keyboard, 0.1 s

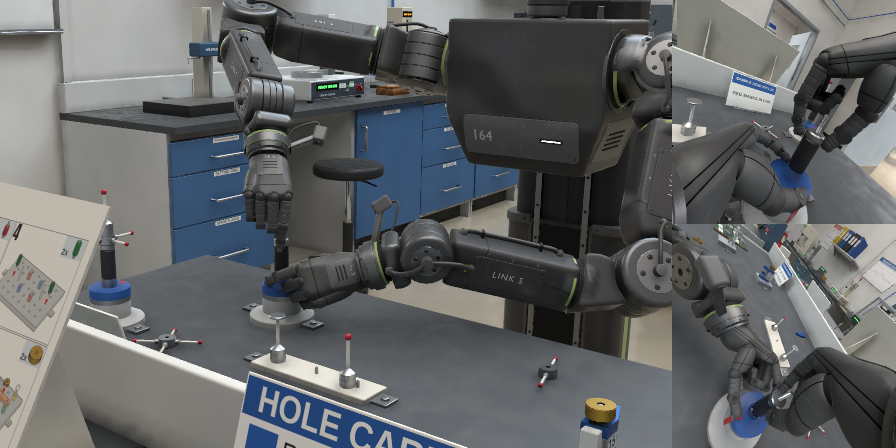R -75 303 1137, 0 100 0, 11 0 -99, 11, tips 12 22 105, 13 54 105, 6 38 60, -8 35 53, -18 34 48. L -67 361 1135, -64 41 65, 71 2 70, 23, tips 18 -16 105, 17 -64 105, 5 -38 53, -8 -36 48, -18 -35 43. Base. Camera 416, 0 24 97, 100 -1 0

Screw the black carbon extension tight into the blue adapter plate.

R> z2 thumb -5 1 -1 index 5 -2 0 L> x15
